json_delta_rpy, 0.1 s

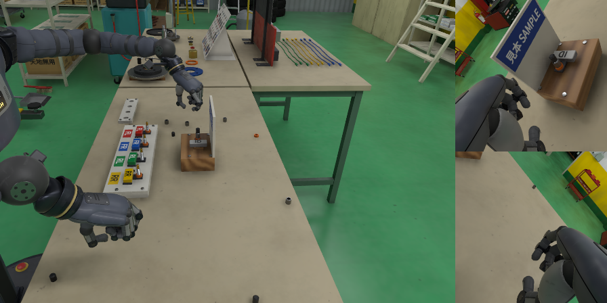R 399 -419 124, 7 1 -100, 96 26 7, 15, tips 17 26 106, 17 68 108, 7 44 74, -10 40 66, -21 39 59. L 628 165 110, 3 -5 -100, -67 74 -5, 17, tips 17 -24 107, 17 -69 107, 6 -44 74, -10 -41 65, -22 -39 59. Base. Camera 475 -925 621, 22 82 -52, 97 -24 3

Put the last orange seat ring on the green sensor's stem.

{"left": {"position": {"x": 22.6, "y": -4.7, "z": 0.2}, "rotation": {"roll": -0.1, "pitch": 0.0, "yaw": 4.9}, "ring": {"ring_x": 0.0, "ring_y": 1.0, "ring_z": 0.7}}}
